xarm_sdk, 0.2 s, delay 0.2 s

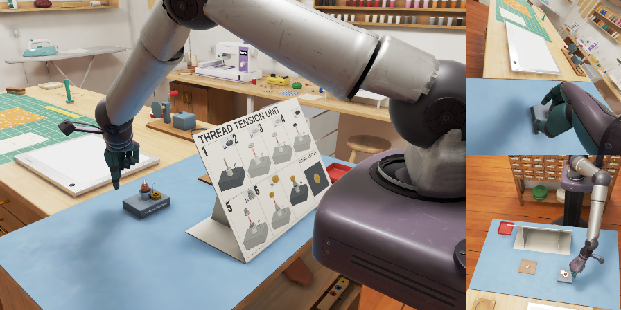R 732 75 117, 7 4 -100, 78 -63 3, 21, tips 15 22 125, 15 72 125, 7 43 74, -10 40 66, -21 40 60. Base. Camera -49 541 546, 60 -70 -39, -76 -65 -1
arm.set_servo_cartesian([732.1, 75.2, 116.8, 178.2, -4.2, 51.2])
arm.set_gripper_position(187)
arm.move_thumb(15.0, 21.6, 124.7)
arm.move_index(14.7, 72.1, 125.1)
arm.move_middle(6.6, 43.4, 74.0)
arm.move_ring(-10.2, 39.9, 66.2)
arm.move_little(-21.2, 39.5, 59.9)
base.move(0.0, 0.0, 0.0)

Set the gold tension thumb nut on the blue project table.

arm.set_servo_cartesian([698.1, 8.6, 123.0, 175.9, -15.1, 33.4])
arm.set_gripper_position(192)
arm.move_thumb(15.1, 21.0, 124.7)
arm.move_index(14.6, 72.5, 125.0)
arm.move_middle(6.6, 43.3, 74.0)
arm.move_ring(-9.5, 39.9, 65.7)
arm.move_little(-21.0, 39.5, 59.9)
base.move(-0.1, 0.1, 0.0)
